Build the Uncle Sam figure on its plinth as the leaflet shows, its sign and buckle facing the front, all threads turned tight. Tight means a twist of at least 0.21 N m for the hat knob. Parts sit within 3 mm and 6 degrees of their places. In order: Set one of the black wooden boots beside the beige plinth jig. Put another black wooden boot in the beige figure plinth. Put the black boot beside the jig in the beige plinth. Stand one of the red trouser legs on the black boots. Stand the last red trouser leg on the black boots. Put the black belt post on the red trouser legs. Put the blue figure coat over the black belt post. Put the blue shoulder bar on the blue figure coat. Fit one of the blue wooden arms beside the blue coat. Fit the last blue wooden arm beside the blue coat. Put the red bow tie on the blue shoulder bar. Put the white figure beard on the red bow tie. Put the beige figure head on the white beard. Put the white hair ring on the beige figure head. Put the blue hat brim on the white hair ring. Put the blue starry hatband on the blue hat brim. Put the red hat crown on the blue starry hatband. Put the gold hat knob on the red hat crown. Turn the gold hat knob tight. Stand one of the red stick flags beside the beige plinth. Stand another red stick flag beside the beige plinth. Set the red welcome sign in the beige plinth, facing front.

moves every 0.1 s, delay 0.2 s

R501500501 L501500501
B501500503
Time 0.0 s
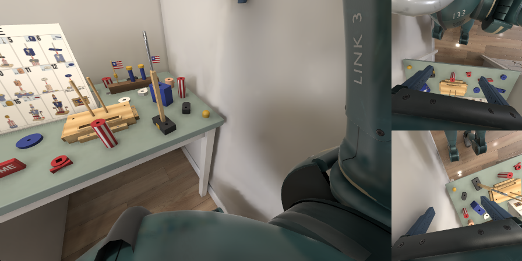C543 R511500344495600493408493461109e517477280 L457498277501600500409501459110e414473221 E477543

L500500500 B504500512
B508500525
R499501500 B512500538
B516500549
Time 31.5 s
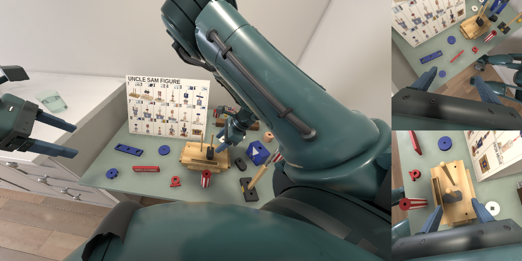C545 R524611338456590506517501599068e502508310 L426568304538589526557500418085e377511217 E474545

R529478539501508505500 L556504508497502505500e532476542
R530477539502509505500 L556505508497502505500
R529476538502509505500 L556505509497503505500
R527477534502508504500 L556507509498503503500
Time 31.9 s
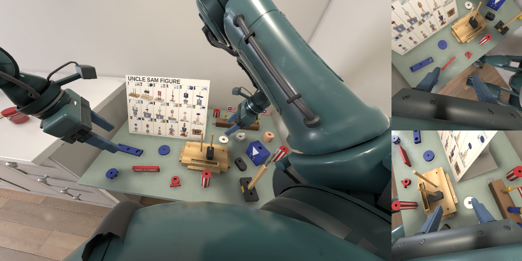C545 R536602354451586513528501596068e514504317 L449569307531593520555500416077e388500234 E474545

R524479530502506503500 L557509508498503502500
R519483523501504502500 L556510508499502501500e544493534
R513489515 L557511509500502500500e545496532
R506495507 L556513510501503499500e543502529
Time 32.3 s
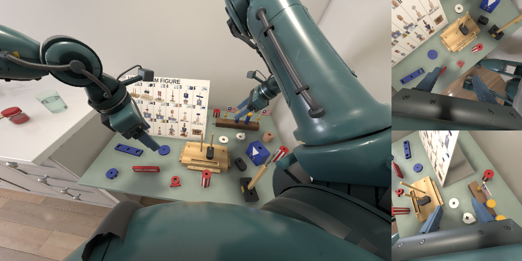C545 R547592368448583521538501592068e525502321 L473573311527595515551499414077e405494252 E474545

L556516509502503497500
R500500501 L555518509503503495500
L555519509503503494500
R500500500 L553522510504503492500
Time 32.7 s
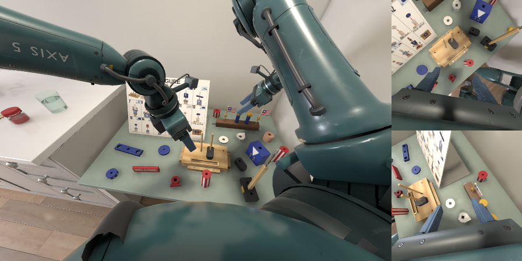C545 R549590371448583521539501592068e528502322 L497579315529594516548500412077e423495264 E474545

L551525510505503490500
L548527509506502489500
L547529509506502488500
L544532509506503488500
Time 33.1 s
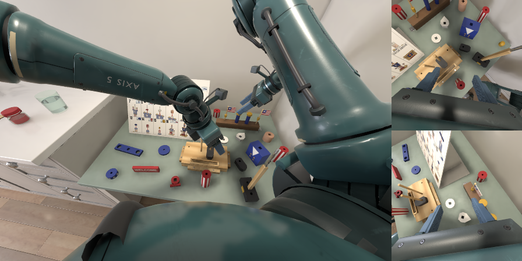C545 R549590371448583521539501592068e528502323 L519588319541589519544499410077e437502274 E474545

L540534509506503487500e520537516
L535536508506502487500e508550517
L530537507506502487500e498563516
L525539507505501488500e494569511
